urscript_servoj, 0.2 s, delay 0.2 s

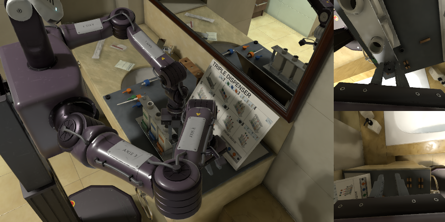R joints 127 67 -133 122 -75 -11 50, 440 -352 228, 23 -20 -95, -97 -3 -23, 26. L joints 95 -3 -105 81 -65 14 56, 418 -130 177, -10 -17 -98, 87 -49 0, 24. Torso joints 786. Base. Camera 31 -716 1080, 35 58 -73, 87 -50 1
servoj([2.2099, 1.1721, -2.3282, 2.1222, -1.3175, -0.1951, 0.8685]) # right
rq_move(195) # right
servoj([1.6556, -0.0476, -1.8409, 1.4180, -1.1417, 0.2409, 0.9842]) # left
rq_move(199) # left
set_torso([0.786])
set_base([0.000, 0.000, 0.0000])

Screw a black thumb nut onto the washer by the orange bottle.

servoj([2.2096, 1.1713, -2.3280, 2.1220, -1.3175, -0.1949, 0.8691]) # right
servoj([1.6521, -0.0502, -1.8445, 1.4112, -1.1404, 0.2408, 0.9799]) # left
rq_move(164) # left
set_base([0.000, 0.000, 0.0003])
